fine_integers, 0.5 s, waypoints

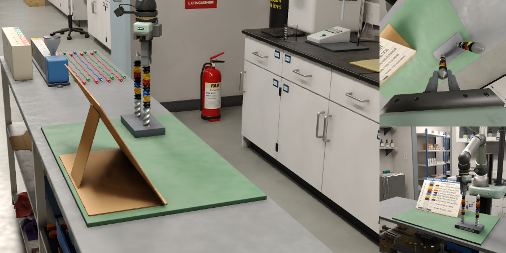R 652 92 247, 0 0 -100, 56 83 0, 22. Base. Camera 97 -1693 661, 35 88 -32, 93 -36 1
65194,9206,24682,9166,30031,-48,2204,0,0,0

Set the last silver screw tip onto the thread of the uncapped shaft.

65078,9232,24575,24023,20231,41,0,3,-10,1
